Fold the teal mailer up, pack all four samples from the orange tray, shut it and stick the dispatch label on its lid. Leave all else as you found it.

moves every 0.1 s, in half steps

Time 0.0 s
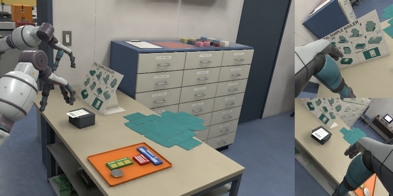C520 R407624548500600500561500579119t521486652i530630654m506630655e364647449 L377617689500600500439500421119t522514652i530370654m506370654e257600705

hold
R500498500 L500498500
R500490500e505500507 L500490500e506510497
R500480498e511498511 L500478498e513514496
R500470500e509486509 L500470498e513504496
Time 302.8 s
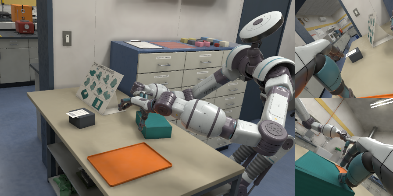C520 R508664653509564424508423436021t522537652i530578654m506578654e595674756 L493642570463588529569547445119t521514652i534372654m509370654e636625508

Rt501495501
hold
Rt501496502
hold
Rt500496502
hold
hold
Rt500495501
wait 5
Rt500495500
hold
hold
hold
Rt499495501
hold
hold
Li498499499m499508500
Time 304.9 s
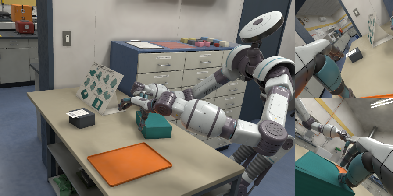C520 R508664653509564424508423436021t521537653i530578654m506578654e595674756 L493642570463588529569547445119t521514652i533372654m509370654e636625508

Li494499499m498540493
Rt500496501 Li491498499m498567467
Li492496498m500561446
Li497496498m499533453
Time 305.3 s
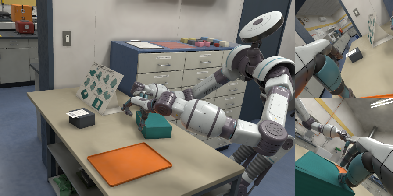C520 R508664653509564424508423436021t521537653i530578654m506578654e595674756 L493642570463588529569547445086t521514651i525373654m507441611e636625508

Li497497498m500508474
Li497498499m501503491
Lm501501494
hold
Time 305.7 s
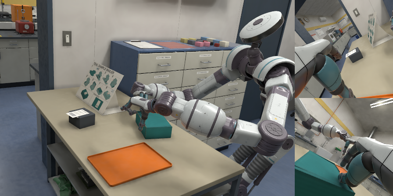C520 R508664653509564424508423436020t521537653i530578654m506578654e595674757 L493642570463588529569547445085t521514652i521372653m508446594e636625508

R500498500 Lt500491502i500505501
R500488500500498500500 Lt500488502i500509502
R502478498500500500500t499497501 Lt500486501i500510501
R507470493500504500500t500501500 Lt500488500i500509500
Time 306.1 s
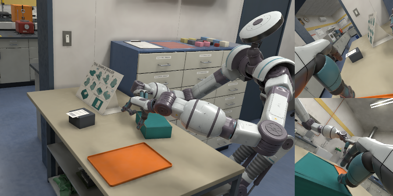C520 R508661653509564424507423436024t521534654i530578654m506578654e595673757 L493643570463588529569547445066t521500653i521382655m508446593e636625508

R518470484502512500500t500503499e517502523 Lt500490500i500509500
R539470469504526501500t500503499e543512540 Lt500490500i500510500
R557470455504538501500t500502500 Lt500489500i500510500
R568470445504542501500t500501500 Lt500489500i500511500
